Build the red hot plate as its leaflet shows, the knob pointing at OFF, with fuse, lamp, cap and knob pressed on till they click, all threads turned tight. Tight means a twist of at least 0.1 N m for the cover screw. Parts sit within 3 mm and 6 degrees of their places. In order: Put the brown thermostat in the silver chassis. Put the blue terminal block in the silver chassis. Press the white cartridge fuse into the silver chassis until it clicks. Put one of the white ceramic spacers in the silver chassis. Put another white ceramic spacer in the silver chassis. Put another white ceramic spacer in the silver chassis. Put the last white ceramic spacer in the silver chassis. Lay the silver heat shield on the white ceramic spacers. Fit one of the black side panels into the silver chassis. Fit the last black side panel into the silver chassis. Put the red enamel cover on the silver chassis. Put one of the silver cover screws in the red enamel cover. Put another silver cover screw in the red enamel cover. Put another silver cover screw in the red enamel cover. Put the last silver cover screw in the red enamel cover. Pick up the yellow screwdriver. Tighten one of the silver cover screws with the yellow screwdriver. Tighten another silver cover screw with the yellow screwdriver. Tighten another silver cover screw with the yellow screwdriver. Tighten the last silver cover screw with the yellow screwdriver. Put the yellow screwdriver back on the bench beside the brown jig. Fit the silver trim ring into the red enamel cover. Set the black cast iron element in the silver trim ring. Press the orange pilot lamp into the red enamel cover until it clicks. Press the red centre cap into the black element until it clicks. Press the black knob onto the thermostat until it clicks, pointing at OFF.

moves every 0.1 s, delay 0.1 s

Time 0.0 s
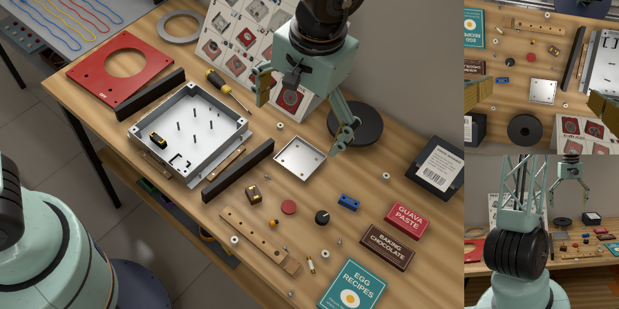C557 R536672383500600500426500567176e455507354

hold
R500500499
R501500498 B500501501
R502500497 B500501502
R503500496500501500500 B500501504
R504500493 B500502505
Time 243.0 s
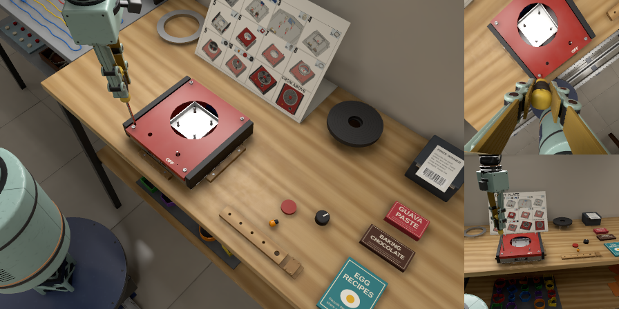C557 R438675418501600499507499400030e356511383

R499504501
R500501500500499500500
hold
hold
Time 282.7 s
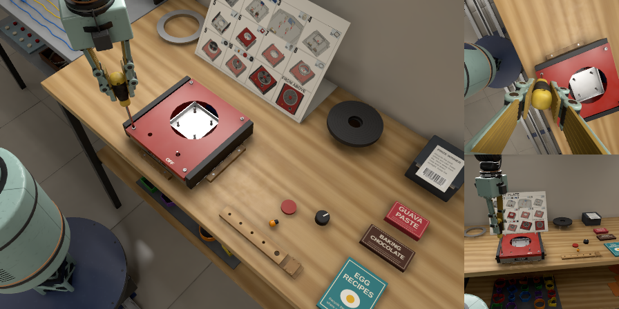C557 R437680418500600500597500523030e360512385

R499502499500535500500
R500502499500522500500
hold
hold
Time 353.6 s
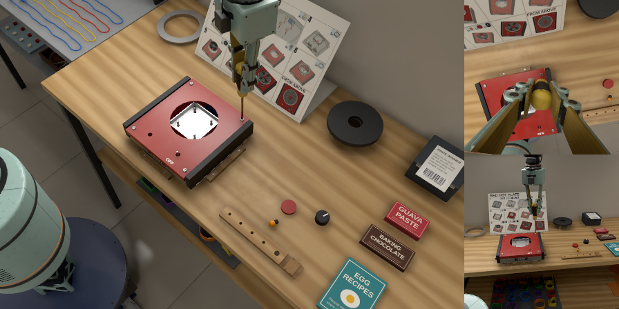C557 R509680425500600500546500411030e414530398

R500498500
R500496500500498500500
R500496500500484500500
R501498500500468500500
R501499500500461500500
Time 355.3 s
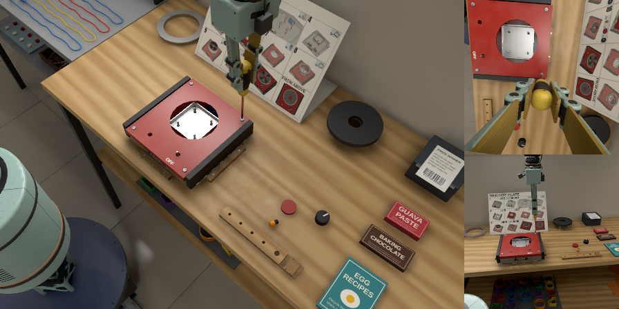C557 R509679425500600500568500574030e414529398

R500500500500461500500
R500500501500461500500
R500500500500461500500
R500500500500461500500
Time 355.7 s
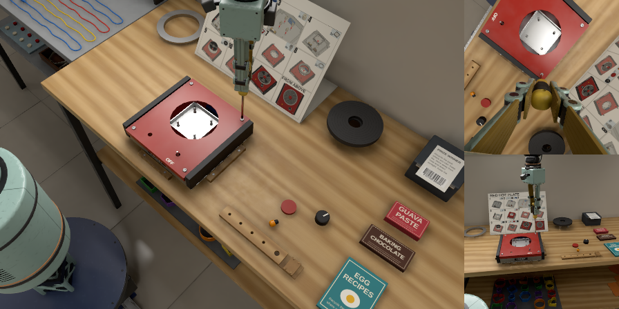C557 R509679425500600500513500599030e414529398

R500500500500461500500
R500500500500461500500
R500499500500461500500
R500499500500460500500
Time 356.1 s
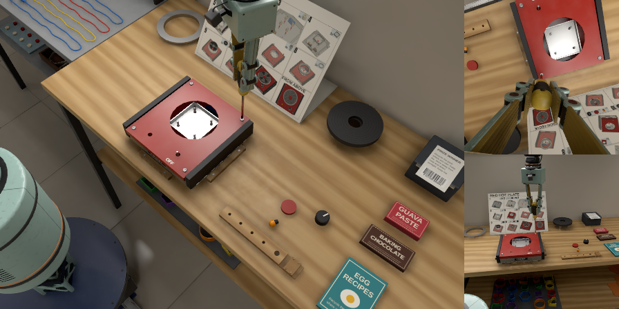C557 R509679425500600500461500592030e414529398

R499500500500461500500
R499500500500461500500
R500500500500461500500
R500500500500461500500
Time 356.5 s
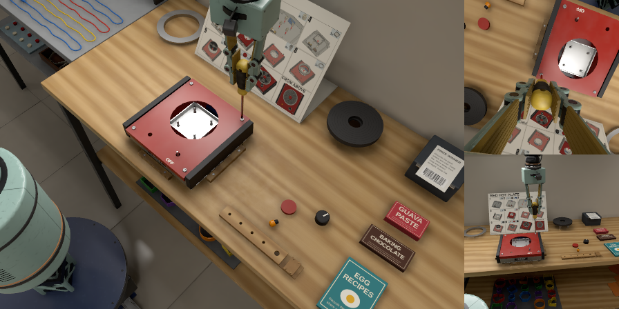C557 R509679425500600500415500553030e414529398

R500500500500460500500
R500499500500460500500
R500499500500461500500
R500500500500461500500
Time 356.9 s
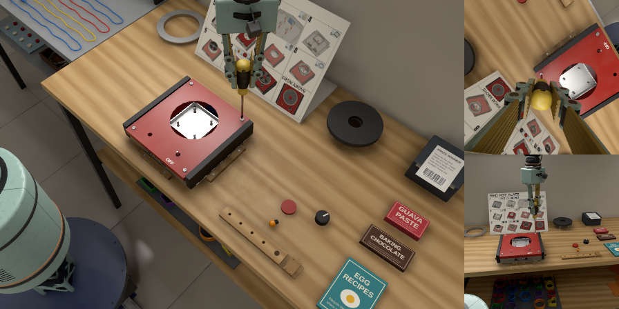C557 R509678425500600500401500487030e414529398

R500501500500465500500
R500504500500479500500
R500506500500497500500
R500504500500518500500
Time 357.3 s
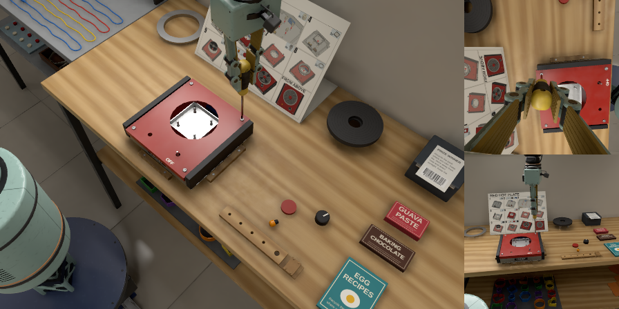C557 R509679425500600500418500442030e414530398

R499502500500533500500
R500502500500539501500
R500502500500540501500
R500502500500540501500
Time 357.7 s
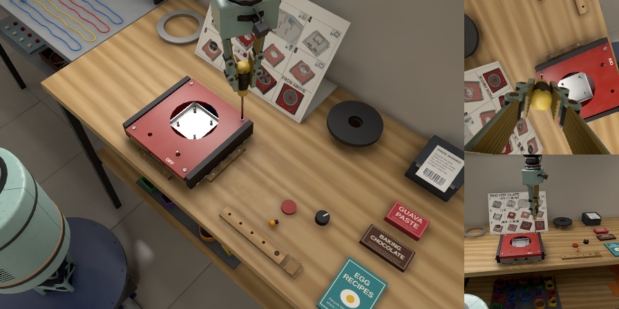C557 R509680425501600500404501472030e414530398

R499502500500540500500
R500502500500541500500
R501502500500541501500
R501502500500540501500
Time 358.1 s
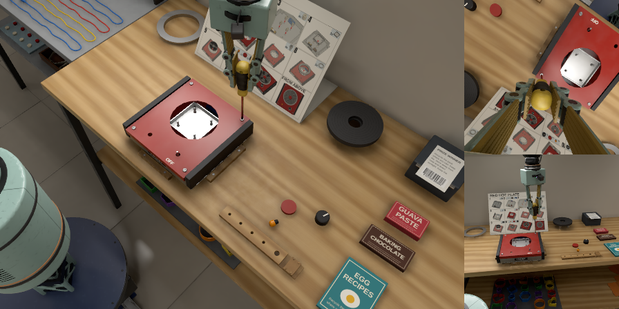C557 R509680425501600500408501539030e414529398

R500502500500540500500
R499502500500540500500
R500502500500540500500
R500502500500540500500
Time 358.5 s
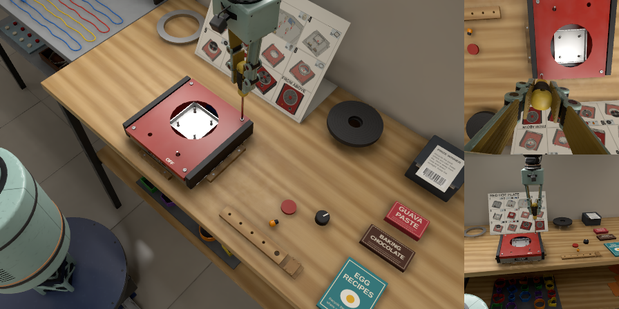C557 R509680425500600500447500585030e414530398

R500502500500540500500
R500502500500540500500
R501502500500540500500
R501502499500541500500
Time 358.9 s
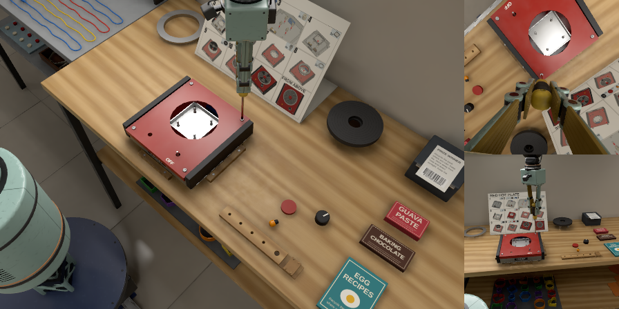C557 R509680425500600500505500600030e414530398

R501502499500541500500
R500502499500540500500
R500502500500540499500
R500502500500540500500
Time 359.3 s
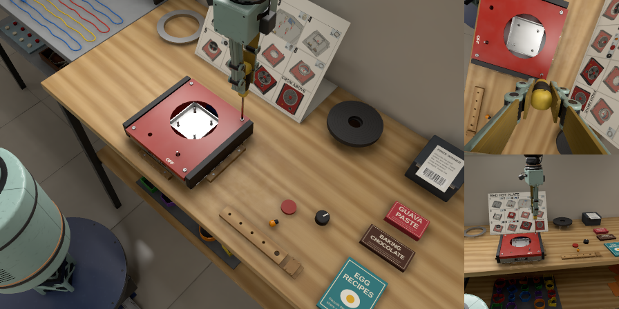C557 R509680425500600500555500583030e415530398

R500502500500540500500
R500502500500540500500
R500502500500540500500
R500502500500540500500
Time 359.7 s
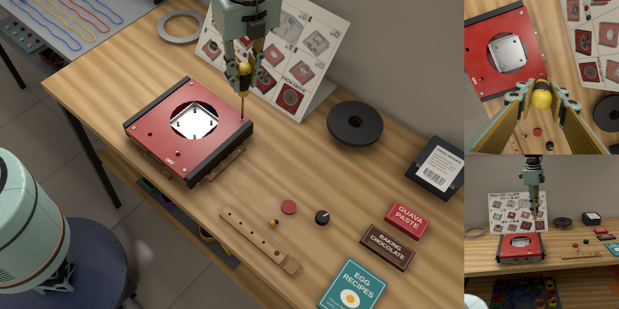C557 R509680425500600500596500530030e415530398

R500502500500541500500
R500502499500540500500
R500502499500540500500
R500502500500541500500
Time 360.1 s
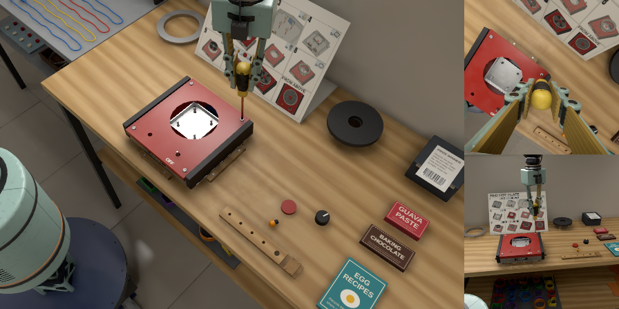C557 R509680425500600500597500477030e414530398

R500502500499540500500
R500502500499540500500
R500502499500535500500
R500502499500520500500
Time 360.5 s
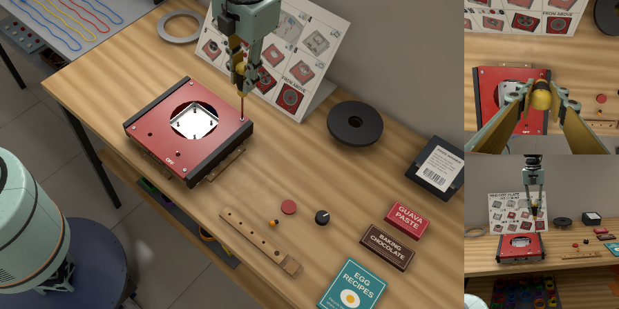C557 R509680425500600500561500421030e414530398

hold
hold
hold
R500498500
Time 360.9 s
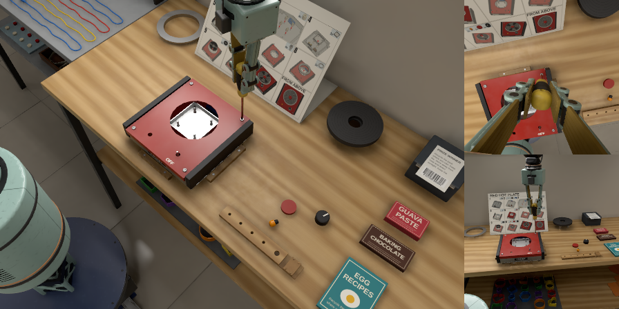C557 R509680425500600500546500411030e415530398

R500496500500498500500
R500496500500484500500
R500498500500468500500
R500499500500461500500
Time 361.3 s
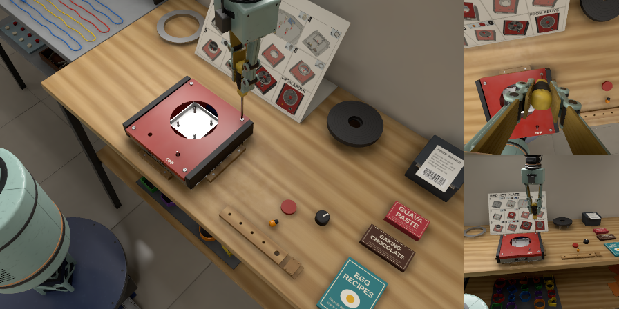C557 R509679425500600500550500414030e414529398

R500500500500461500500
R500500500500461500500
R501500500500461500500
R500499500500461500500
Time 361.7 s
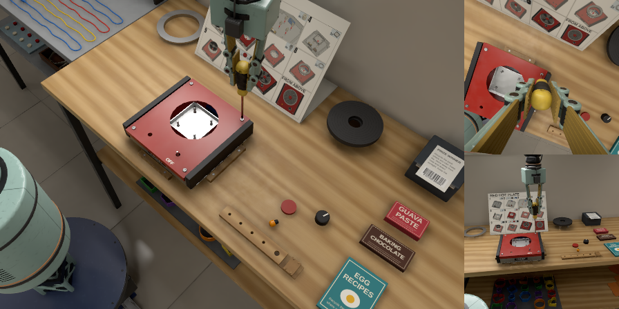C557 R509679425500600500593500463030e414529398

R500500500500461500500
R500500500500461500500
R500500500500461500500
R500500500500461500500
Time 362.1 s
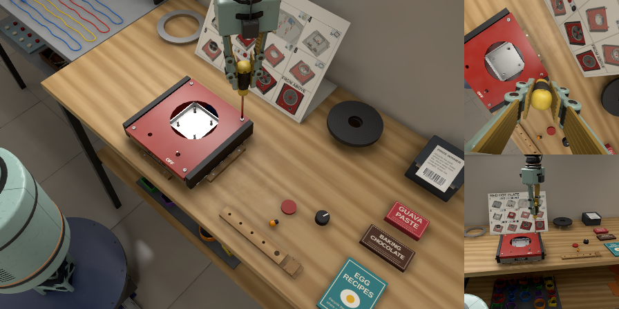C557 R509679425500600500599500515030e414530398

R500500500500461500500
R500500500500461500500
R500499500500461500500
R500499500500461500500
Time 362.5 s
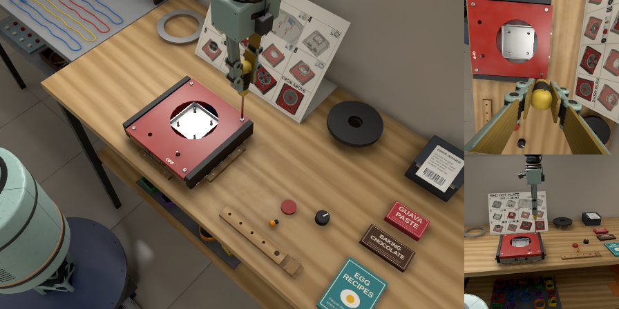C557 R509679425500600500567500574030e414530398

R500500500500460500500
R500500500500461500500
R500500500500461500500
R500500500500461500500
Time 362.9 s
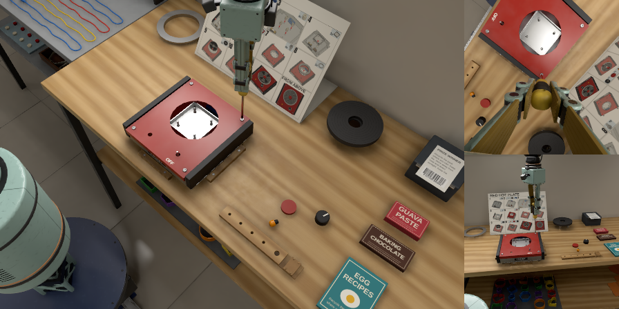C557 R509679425500600500520500598030e414530398

R500500501500460500500
R500500501500460500500
R500500500500461500500
R500500499500461500500
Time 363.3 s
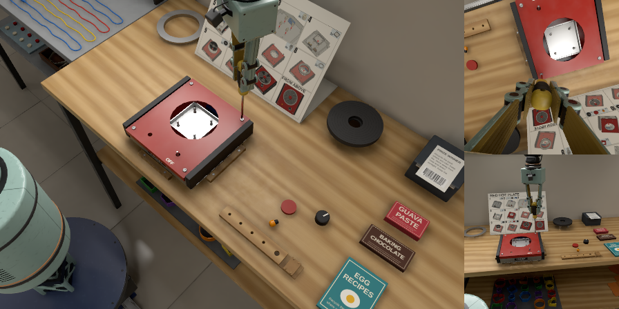C557 R509679425500600500454500589030e414530398

R499499500500461500500
R499499500500461500500
R500500500500461500500
R500500500500461500500
